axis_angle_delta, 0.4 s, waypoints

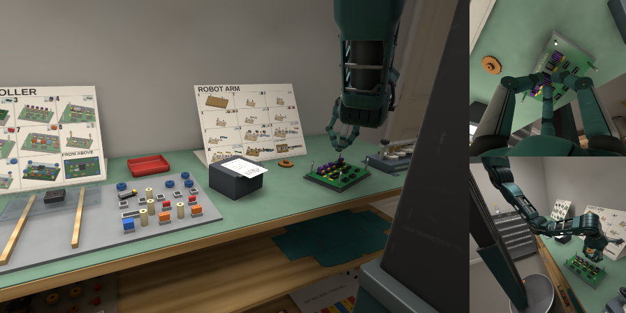R 405 -400 99, 7 2 -100, -97 -23 -7, 13, tips 0 -15 152, 13 7 152, -13 7 152. Base. Camera -167 290 365, 83 -43 -36, -45 -89 3

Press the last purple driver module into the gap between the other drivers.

position: -0.2 0.0 -2.9; gripper: 0.0; thumb: 0.0 0.6 -0.3; index: -1.0 -0.6 -0.5; middle: 1.0 -0.6 -0.5
base: 0.0 0.0 0.0
